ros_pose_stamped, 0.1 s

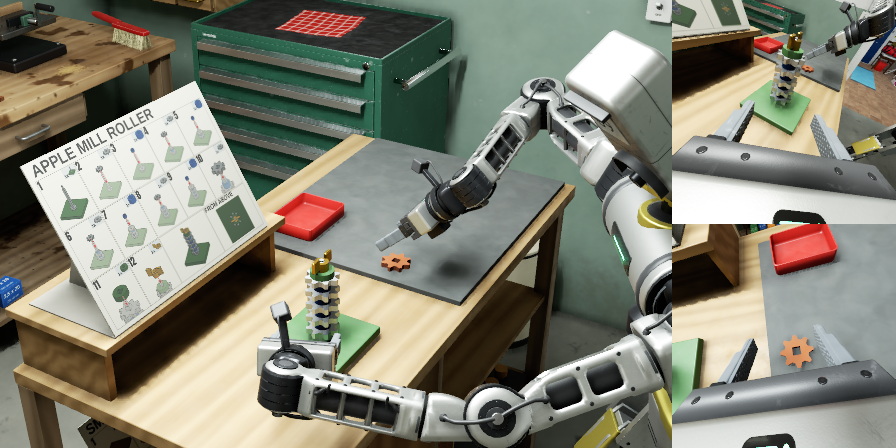R 451 -334 87, 65 -34 -68, -47 -88 0, 79. L 590 55 116, -10 -95 -31, -99 10 0, 80. Base. Camera 488 1280 1008, 4 -87 -49, -100 -4 -1
right_pose: {position: {x: 0.4512, y: -0.3343, z: 0.0874}, orientation: {x: 0.890, y: -0.222, z: 0.387, w: 0.095}}
right_gripper: {position: 0.0792}
left_pose: {position: {x: 0.5904, y: 0.0552, z: 0.1164}, orientation: {x: 0.542, y: -0.600, z: 0.393, w: 0.438}}
left_gripper: {position: 0.0796}
base: {forward: 0.0000, left: 0.0000, turn_left: 0.000}

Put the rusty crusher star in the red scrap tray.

right_pose: {position: {x: 0.4462, y: -0.3448, z: 0.0773}, orientation: {x: 0.881, y: -0.219, z: 0.407, w: 0.100}}
left_pose: {position: {x: 0.5906, y: 0.0554, z: 0.1159}, orientation: {x: 0.542, y: -0.600, z: 0.393, w: 0.439}}
base: {forward: -0.0002, left: 0.0000, turn_left: 0.000}
